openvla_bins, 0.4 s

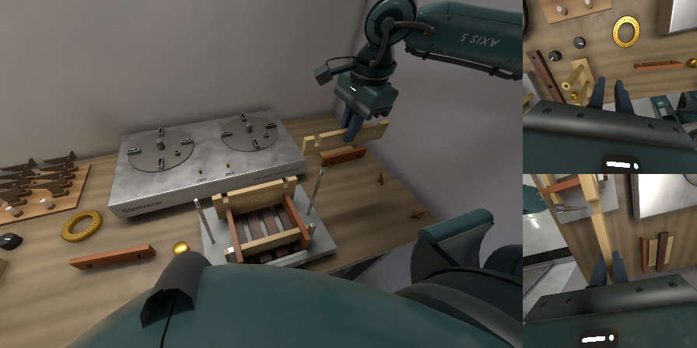R 191 -89 452, 1 67 75, -31 -71 64, 11. L -539 48 334, 1 67 74, 99 8 -8, 18. Base. Head -18 48. Camera 1317, 0 -67 -74

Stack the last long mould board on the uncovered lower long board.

77 154 78 128 128 128 0 128 128 128 128 128 128 42 128 128 128 128 128
